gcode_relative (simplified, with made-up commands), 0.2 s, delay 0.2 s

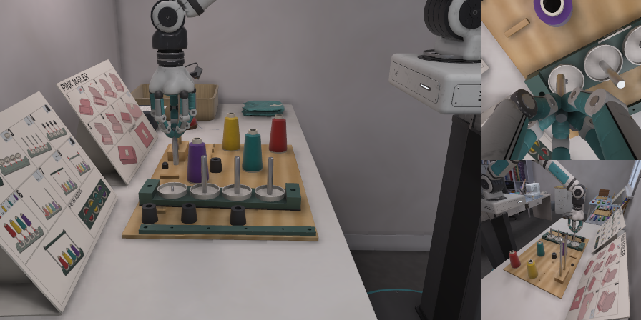R 704 62 173, 0 -1 -100, -8 100 -1, 7, tips 0 -11 147, 11 -4 146, 7 10 147, -7 10 147, -11 -4 147. Base. Camera 562 1058 471, -1 -94 -35, -100 1 1

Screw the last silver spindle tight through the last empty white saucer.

G91 G1 X1.2 Y5.5 Z-11.4 A-0.4 B-0.2 C2.4 S0.0
